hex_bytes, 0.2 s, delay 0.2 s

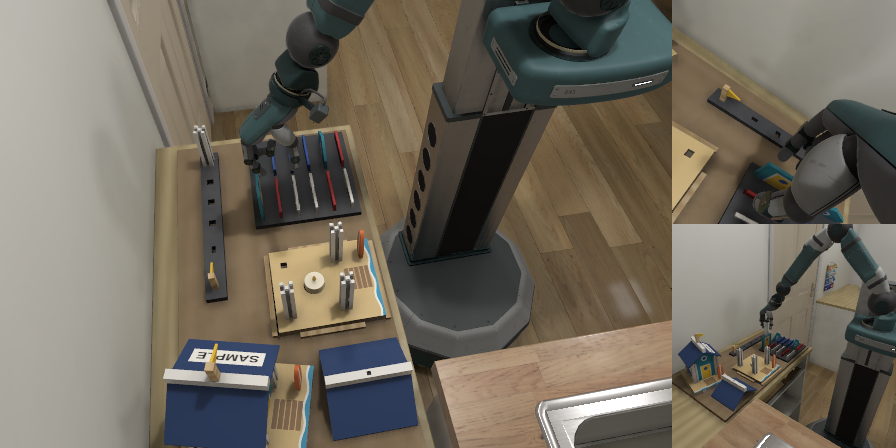R -98 688 578, 21 97 -11, -98 20 -9, 25, tips 15 19 125, 15 74 126, 7 43 74. Base. Camera 1741, 0 83 56, 100 -1 0

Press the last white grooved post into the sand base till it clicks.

65F9B37B37F37BD846BD5800800800800800800800800800800800800
